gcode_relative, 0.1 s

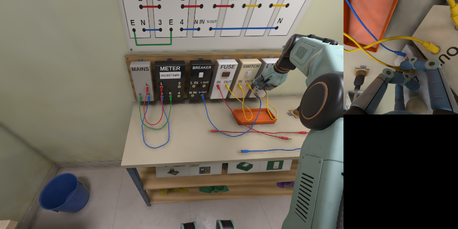R 628 -286 125, 35 -12 -93, 94 1 35, 18, tips 0 28 102, 11 1 131, -11 2 131. Base. Camera 75 205 535, 70 -4 -72, -6 -100 0

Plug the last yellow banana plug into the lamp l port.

G91 G1 X3.8 Y0.4 Z0.8 A0.2 B-2.0 C0.4 S3.1
M100 (base) -0.3 0.0 0.0
